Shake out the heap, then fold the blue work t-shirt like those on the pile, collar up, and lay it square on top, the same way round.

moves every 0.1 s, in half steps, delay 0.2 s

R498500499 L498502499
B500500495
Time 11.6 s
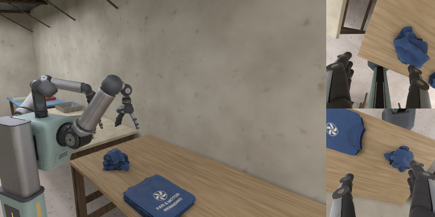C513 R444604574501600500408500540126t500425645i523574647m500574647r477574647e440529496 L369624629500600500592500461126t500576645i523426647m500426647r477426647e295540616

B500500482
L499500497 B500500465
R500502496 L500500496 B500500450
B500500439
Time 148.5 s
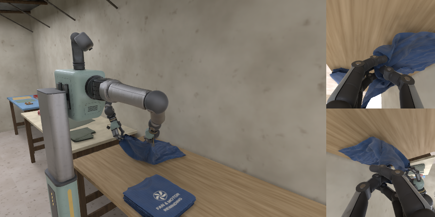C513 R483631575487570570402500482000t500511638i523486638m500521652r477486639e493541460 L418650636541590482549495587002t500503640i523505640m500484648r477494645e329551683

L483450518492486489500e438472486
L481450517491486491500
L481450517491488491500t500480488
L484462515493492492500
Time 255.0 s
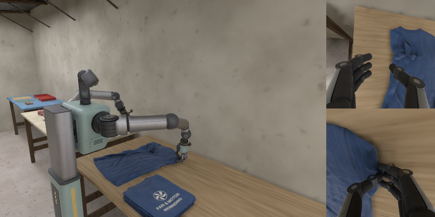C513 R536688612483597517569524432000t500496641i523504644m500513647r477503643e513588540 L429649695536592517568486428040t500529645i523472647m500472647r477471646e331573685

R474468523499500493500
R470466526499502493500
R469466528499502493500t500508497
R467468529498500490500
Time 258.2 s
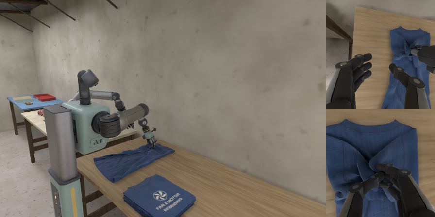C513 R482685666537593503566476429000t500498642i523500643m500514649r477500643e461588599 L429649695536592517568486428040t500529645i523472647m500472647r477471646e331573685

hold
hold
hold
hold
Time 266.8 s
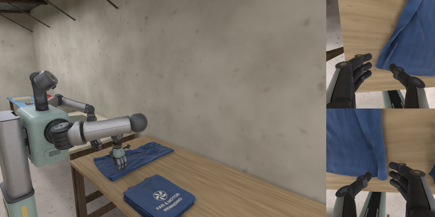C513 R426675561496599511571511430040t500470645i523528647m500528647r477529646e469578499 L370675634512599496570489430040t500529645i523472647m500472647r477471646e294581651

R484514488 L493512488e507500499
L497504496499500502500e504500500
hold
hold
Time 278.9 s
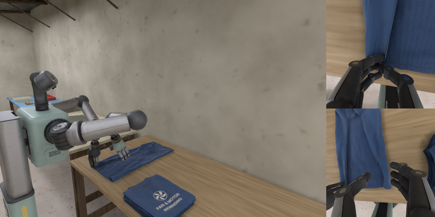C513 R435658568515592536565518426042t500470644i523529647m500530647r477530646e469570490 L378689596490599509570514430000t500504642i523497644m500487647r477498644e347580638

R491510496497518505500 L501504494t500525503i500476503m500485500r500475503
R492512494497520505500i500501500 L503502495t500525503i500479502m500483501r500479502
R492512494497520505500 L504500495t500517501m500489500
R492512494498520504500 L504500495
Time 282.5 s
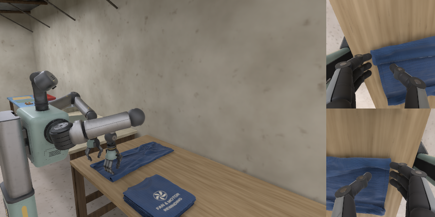C513 R422677559503600502439504421041t500470644i523529646m500529647r477529646e465574511 L375677602500600500585500553042t500531645i523471647m500471646r477471647e327575647

R495510496498514504500 L496510503500472500500e501502498
R495506496499512502500 L499508502500480500500
L500504500500490500500
R498502499
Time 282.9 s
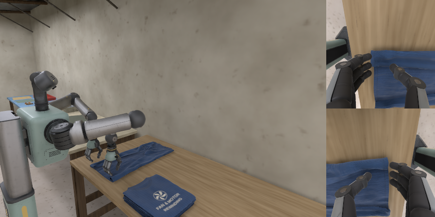C513 R421679558500600500430501429041t500470644i523529646m500529647r477529646e465576510 L375679603500600500571500570042t500531645i523471647m500471646r477471647e326576647

L498502499
hold
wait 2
R499504497t500499500i500501500m500501500r500501500 L499504497t500501500i500499500m500499500r500499500
R498508499 L499508497
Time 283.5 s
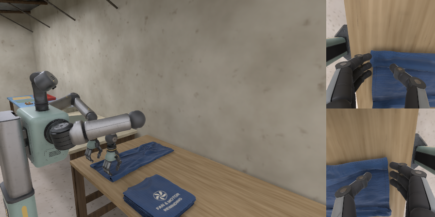C513 R421679558500600500429500429041t500470644i523529646m500529647r477529646e465576510 L375679603500600500570500571042t500531645i523471647m500471646r477471647e326577647

R498510499 L499510497r500499500
R498512499 L500512500
R498512499 L500512500
R498512499 L501512498
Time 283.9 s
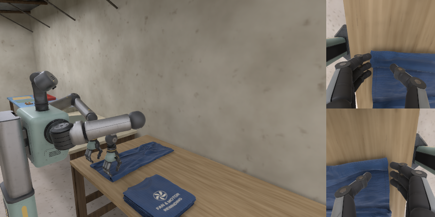C513 R421681558500600500429500429043t500469644i523530646m500530647r477530646e465577511 L375681603500600500571500571043t500531645i523470647m500470646r477471647e327578647

R500512500 L499514497
R500512500 L499514497
R498512499e497504507 L499512497
R498512499e497504507 L499512497
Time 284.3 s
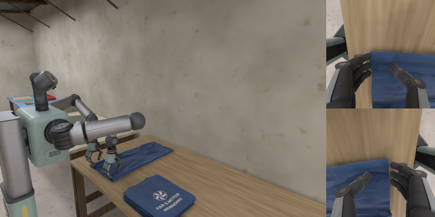C513 R421684558500600500429501429043t500469644i523530646m500530647r477530646e465579511 L375684603500600500571500571043t500531645i523470647m500470646r477470647e328580647

R498512499e497506505 L501512498
R498512499e498508504 L501512498
R500512500e498508504 L501512498
R500512500499500502500e498506504 L499512497
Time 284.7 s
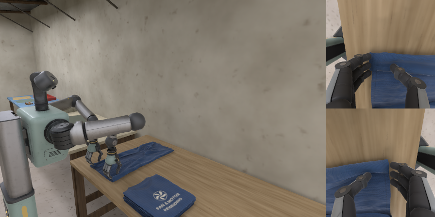C513 R421686558500600500429500429043t500469644i523530646m500530647r477530646e465580512 L376686603500600500571500571043t500531645i523470647m500470646r477470647e328581647

R498512499 L499512497
R498512499 L499514497
R498512499 L501512498
R498512499 L501512498
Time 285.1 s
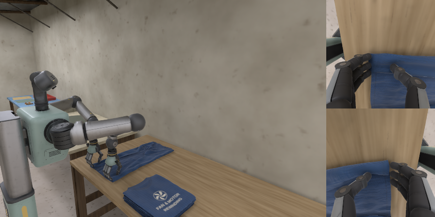C513 R421688558500600500429500429043t500469644i523530646m500530647r477530646e465581513 L376689603500600500571500571043t500531645i523470647m500470646r477470647e329583647

R498512499 L501512498
R498512499t500499501 L499512497
R498510499500498500500 L498508499
L498504499
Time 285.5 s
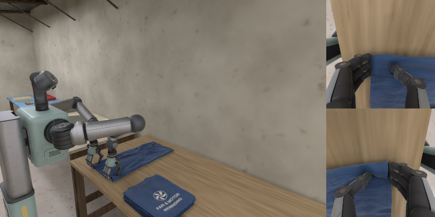C513 R421691559500600500429500429043t500468645i523530646m500530647r477530646e465583513 L376691602500600500571500571043t500531645i523470647m500470646r477470647e330585647

hold
Rt500501500
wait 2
R501504498 L500504500
R501506498 L500506500
Rt500501500 L498506499
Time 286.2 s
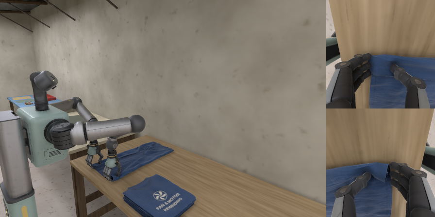C513 R421691559500600500430500429044t500468645i523530646m500530647r477530646e465583514 L376691602500600500571500571043t500531645i523470647m500470646r477470647e330585647

R498504499 L498506499
R498506499t500501500 L498506499
Rt500503500i500498500m500498500r500498500 L498506499t500498501i500503500m500502501r500502500
R499506497t500506499i500497500m500497500 Lt500494499i500504499m500502500r500503499
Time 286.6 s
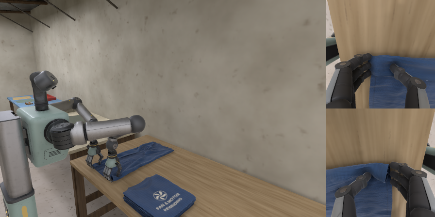C513 R421692559500600500430500429044t500468645i523530646m500530647r477530646e465583514 L376692602500600500571500571043t500531645i523470647m500471646r477470647e330585647

Rt500514497i500493499m500493499r500494499 L498506499t500487497i500508498m500506499r500507498
R497506496t500520494i500490498m500490498r500490498 Lt500483495i500509498m500509498r500510498
R497506496t500515495 L499506497t500488497m500507499r500507499
R497506496t500507499i500495500r500495500 L499506497t500496499i500503500m500504500r500504500
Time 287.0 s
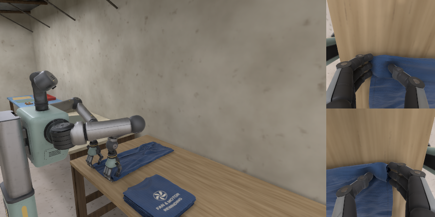C513 R421692559500600500430500429027t500478643i523524646m500523646r477524645e465584514 L376692603500600500571500571029t500522643i523477645m500475645r477476645e330585647

Rt500500502i500498501m500498501 Lt500501501
R498504499t500497503i500500501m500500501r500500501 L498506499t500503502i500500501m500501501r500501501
R500506500t500497502m500500501 Lt500503502m500500501r500500501
L500506500t500503502
Rt500497502 L500508500
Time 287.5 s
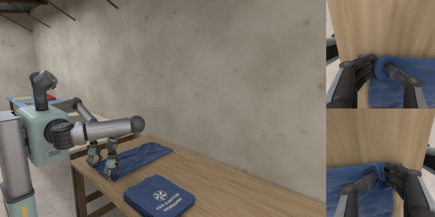C513 R421692559500600500430500429018t500484642i523520646m500520646r477520646e465584514 L376692602500600500571500571022t500519643i523480646m500479645r477480646e330586647

Rt500496502 Lm500499501
R500508500 Lt500503501
Rt500494502i500502501m500502501r500502501 L500506500t500504501i500498500m500498501r500498500
R500506500t500491503i500504501m500504501r500504501 Lt500506502i500496501m500497502r500496501
Rt500490502i500504500m500505500r500505500 Lt500507502i500495501m500496502r500495501
Rt500489502i500503500m500505500r500504500 Lt500507501m500496501
Rt500488503 Lt500508502m500496501r500498500
Rt500488503m500501500 Lt500508502
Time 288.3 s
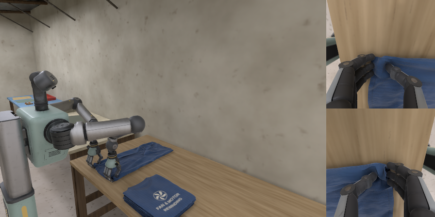C513 R421692559500600500430500429024t500481643i523524647m500523646r477524646e465584514 L376692602500600500571500571027t500522644i523476647m500477647r477476647e330586647

Rt500488503 Lt500508502
Rt500496502i500498500m500497500r500498500 Lt500503501i500501500m500499500r500501500
Rt500503500i500497499 Lt500496499i500504499m500503499r500503499
R501506498t500511498i500494499m500494499r500494499 Lt500489497i500507498m500506498r500506498
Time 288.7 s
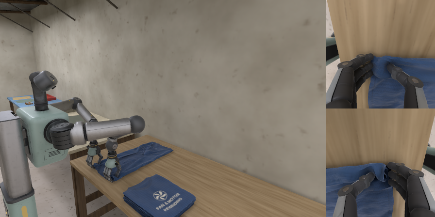C513 R421692559500600500430500429032t500476644i523525647m500525647r477525646e465584514 L376692602500600500571499571032t500525644i523475647m500475647r477475647e330586647

Rt500517495i500491498m500491498r500491498 Lt500484495i500509498m500509498r500509498
Rt500516495i500491498m500491498r500491498 Lt500484495i500508498m500509498r500509498
R497506496t500512496i500492498m500493498r500493498 Lt500487495i500507498m500508498r500508498
Rt500505499i500495499m500495499r500496499 L498506499t500493498i500505499m500506499r500505499
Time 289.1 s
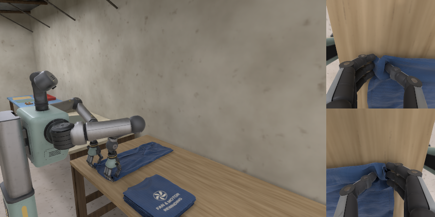C513 R421692559500600500430500429014t500486641i523518645m500518645r477518645e465584514 L376693603500600500571500571016t500515641i523482645m500481645r477481645e330586647

R498506499t500499502i500498500m500498500r500499501 L498506499t500498501i500502500m500503500r500502500
Rt500496503i500500501m500500501r500501502 Lt500502502i500499501m500501501r500500501
Rt500496503 L498506499t500503502i500498501r500499501
Rt500495503i500501501r500502501 Lt500504502r500499501
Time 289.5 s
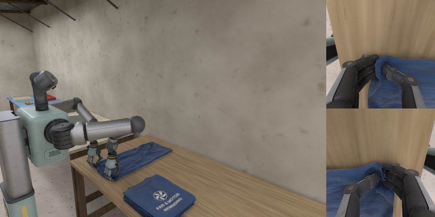C513 R421693559500600500430500429007t500491641i523514645m500516646r477515646e465584514 L376693602500600500571500571009t500511641i523486645m500484645r477485645e330586647

R500508500t500495503 Lt500505503i500499501m500500501r500499501
L500508500i500499501
Rt500493503m500501500 Lt500505503i500499501m500499501r500499501
R500506500t500493504i500500501m500499501r500500501 L500508500i500500501m500500501r500500501
Rt500496502m500500501 Lt500501501i500501500m500501500r500501500
Rt500500501i500498499m500497499r500497499 L498506499t500494499i500505499m500505499r500504499
Rt500502500i500496498m500496498r500496498 Lt500490497i500507498m500507498r500507498
Rt500506499i500494498m500495498r500494498 Lt500488495i500508497m500508497r500508497
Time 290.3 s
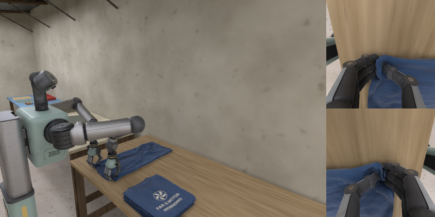C513 R421693559500600500430500429007t500491641i523515646m500515646r477515646e465584514 L376693602500600500571500571009t500512642i523486646m500484646r477485646e330586647

Rt500510496i500492498m500492498r500493498 Lt500488494i500507497m500509497r500508497
Rt500510496i500492498m500492498r500494498 Lt500488495i500506498
R497506496t500510496i500493498m500492498r500495499 Lm500509497r500506498
Ri500493498m500491497
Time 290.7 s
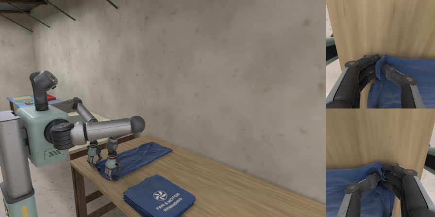C513 R421693559500600500430500429001t500494641i523511645m500513646r477508644e465584514 L376693602500600500571500571006t500509642i523490644m500485646r477489645e330586647

Rt500510496r500497500 L498508499
R499508497r500498499 Lm500510497
Ri500493497m500490497
Rr500499499 Lr500506498
Rt500510495r500499500 Lt500488494i500505498
hold
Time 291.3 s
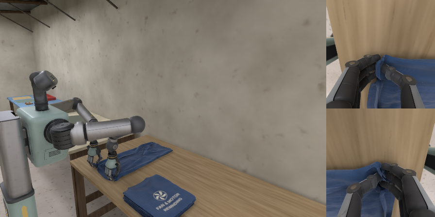C513 R421693559500600500430500429001t500495641i523510645m500514646r477504643e465584514 L376693603500600500571500571006t500509642i523491645m500485646r477490645e330586647

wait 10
R499494497 L498492499
R501478498 L500476500
R504456502i500493498 L505458504
R506442505501502498500m500489496 L508444506501498503500
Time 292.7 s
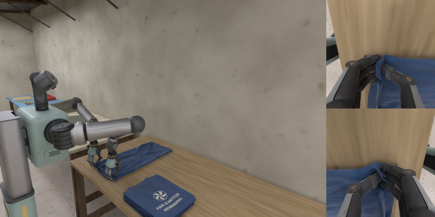C513 R421691559500600500430499429000t500496641i523508644m500514646r477503643e465583513 L376690603500600500571500571005t500508642i523491644m500486646r477491645e329584647

R509438509t500510495r500499500 L511438510
R512438512m500488496 L514438513500500500500
R515440516i500497499 L515440516
R517440519e494456493 L517440519e493444490
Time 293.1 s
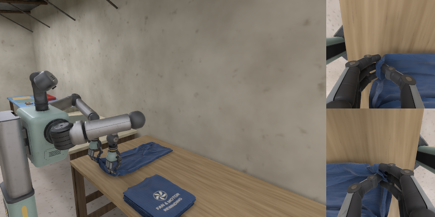C513 R423677561500600500429500430000t500496641i523505644m500514646r477503643e465575510 L379677605499600500570500571005t500508642i523491644m500486646r477491645e328576647

R519444520t500510495e491450496 L518444522e499432484
R523444522i500497499r500499500e483440499 L522444524
R524448524e482448500 L524448524
R526448530501500498500t500510495m500487496 L528448529503500499500
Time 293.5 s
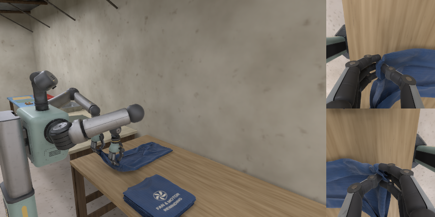C513 R428664565500600500429500429000t500497641i523504644m500514647r477502643e463564509 L383664609500600500570500571005t500508642i523491644m500486646r477491645e326564645

R529454531502500496500i500497499 L530452530504502497500e501464487
R533456533504500495500t500511495 L531456532506500496500e502452481
R533460533504500495500i500497499r500499500 L532460535506500496500e505458480
R534462536504500495500t500511494m500486495e484468506 L536462537504500495500e507472486
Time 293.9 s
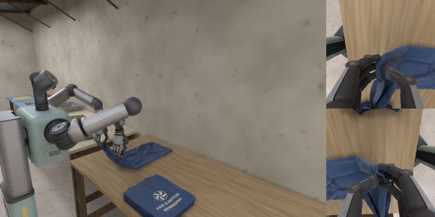C513 R434654572502600502429502429000t500497642i523503644m500515647r477502643e461556508 L390653616501600502570498571004t500508642i523491644m500486646r477491645e326556642

R537466539504500495500t500511494i500497499e478460509 L539466538504500495500
R537470539504500495500m500485495r500499500e481470511 L537470539504500495500
R529478531504500495500 L531478532504500495500
R521484521 L523484522
